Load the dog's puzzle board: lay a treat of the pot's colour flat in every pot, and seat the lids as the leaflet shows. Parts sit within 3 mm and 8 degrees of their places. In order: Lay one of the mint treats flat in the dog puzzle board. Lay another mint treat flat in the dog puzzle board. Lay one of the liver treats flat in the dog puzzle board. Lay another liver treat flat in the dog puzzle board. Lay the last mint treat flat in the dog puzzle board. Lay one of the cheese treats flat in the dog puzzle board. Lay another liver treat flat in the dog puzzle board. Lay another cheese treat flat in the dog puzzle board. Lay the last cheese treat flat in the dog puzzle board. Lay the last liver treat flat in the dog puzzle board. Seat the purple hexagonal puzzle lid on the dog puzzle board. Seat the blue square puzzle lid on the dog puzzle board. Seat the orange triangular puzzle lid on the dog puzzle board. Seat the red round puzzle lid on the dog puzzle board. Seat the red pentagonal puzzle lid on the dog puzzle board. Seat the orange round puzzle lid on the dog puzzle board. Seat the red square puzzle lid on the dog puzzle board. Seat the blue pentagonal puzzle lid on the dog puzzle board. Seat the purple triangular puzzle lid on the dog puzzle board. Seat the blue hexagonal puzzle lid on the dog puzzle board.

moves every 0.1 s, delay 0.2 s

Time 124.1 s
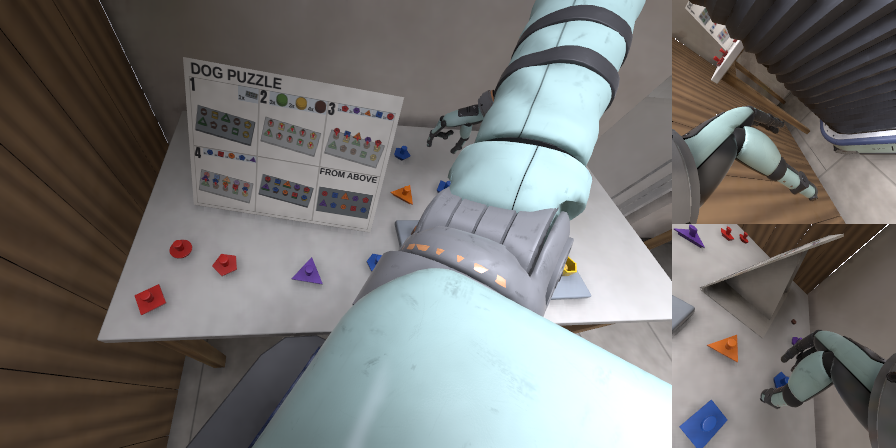C557 R580605382501600500404501528030t513510604i513569605m506536562e565515340 L450660164501600500504500400080t513510603i518411604m503410605e496570115 E445552

R500519499e491524506 L500520500e491512501
R500518499e491524506 L500519500e492511501
R500515499e489523506 L499516499e492509501
R500509499500500501500e489519506 L499511499e493505501
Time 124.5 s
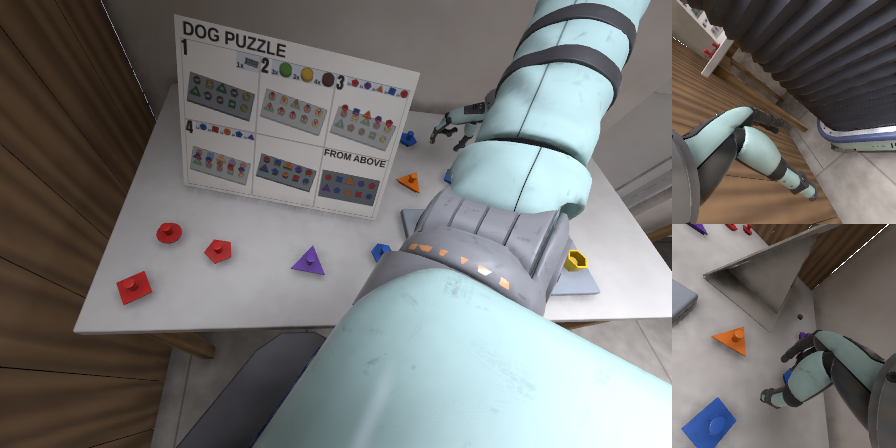C558 R586603378501600500404501529030t513510604i513569605m506536562e567514338 L455658161501600500503500400080t513510603i518411604m503410605e496564111 E445552

R500504499e495511503 L499506500501500501500e495502499
R500500499 L500501500e498499499
hold
hold
